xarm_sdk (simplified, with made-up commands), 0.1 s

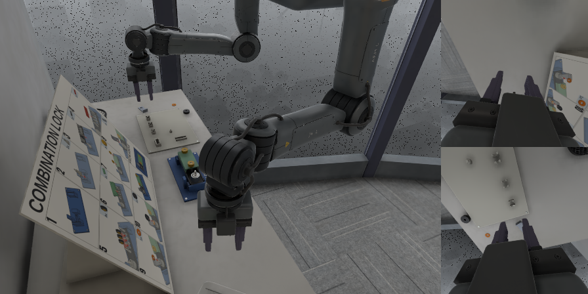R 377 -319 85, 0 0 -100, 99 -12 0, 34. L 346 365 90, 0 0 -100, 95 -32 0, 49. Base. Camera 494 698 595, -31 -74 -60, -93 37 2
right.set_servo_cartesian([376.7, -319.2, 84.7, 179.9, -0.2, 82.8])
right.set_gripper_position(305)
left.set_servo_cartesian([346.5, 365.4, 90.0, 179.9, -0.1, 71.6])
left.set_gripper_position(439)
base.move(0.0, 0.0, 0.0)

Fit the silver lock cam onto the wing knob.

right.set_servo_cartesian([382.9, -358.2, 81.7, 180.0, 0.3, 101.8])
left.set_servo_cartesian([346.7, 365.1, 89.9, 179.9, -0.1, 71.6])
base.move(-0.1, 0.2, 0.0)
